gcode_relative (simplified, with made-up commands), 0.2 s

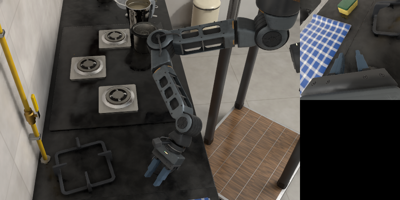R 902 -66 47, 68 -12 -73, -18 -98 -1, 36. Camera 1409 328 1058, -55 -45 -70, -63 78 0

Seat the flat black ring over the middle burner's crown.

G91 G1 X-13.5 Y1.4 Z0.2
